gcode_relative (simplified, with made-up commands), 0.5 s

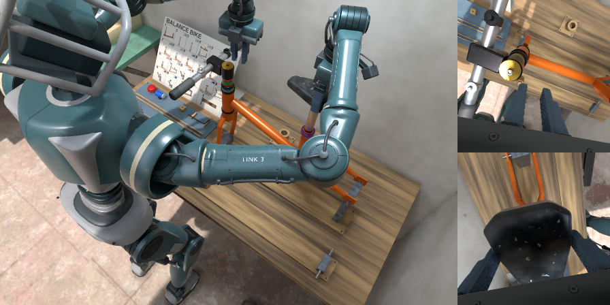R 448 -404 503, -1 -1 -100, -100 3 1, 96. L 455 -132 492, 0 0 -100, 14 -99 0, 20. Base. Camera -185 -549 1106, 47 33 -82, 58 -81 0

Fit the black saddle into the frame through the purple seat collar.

T1 G91 G1 X0.3 Y-1.4 Z-11.7 A0.0 B0.0 C0.0 S85.8
